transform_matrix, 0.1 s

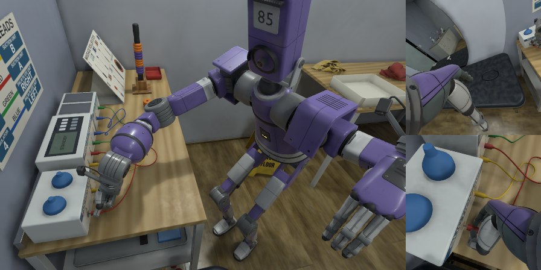R 696 -112 806, 57 32 -76, -37 -72 -59, 1, tips 18 34 106, 19 57 107, 6 45 62, -11 44 56. L 372 390 1165, 0 0 -100, -100 0 0, 96, tips 15 12 123, 21 -106 124, 4 -106 125, -13 -107 122. Base. Camera 728 386 1517, -52 -57 -64, -78 62 8
right matrix: 0.736 -0.367 0.569 0.696 -0.611 -0.723 0.323 -0.112 0.293 -0.585 -0.756 0.806; gripper: 0.001; thumb: 0.018 0.034 0.106; index: 0.019 0.057 0.107; middle: 0.006 0.045 0.062; ring: -0.011 0.044 0.056
left matrix: 0.000 -1.000 0.000 0.372 -1.000 0.000 0.000 0.390 0.000 0.000 -1.000 1.165; gripper: 0.096; thumb: 0.015 0.012 0.123; index: 0.021 -0.106 0.124; middle: 0.004 -0.106 0.125; ring: -0.013 -0.107 0.122
base: 0.000 0.000 0.000

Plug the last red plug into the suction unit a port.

right matrix: 0.735 -0.367 0.570 0.697 -0.611 -0.723 0.323 -0.113 0.293 -0.586 -0.756 0.807; gripper: 0.000; thumb: 0.021 0.054 0.094; index: 0.023 0.038 0.094; middle: 0.006 0.045 0.063
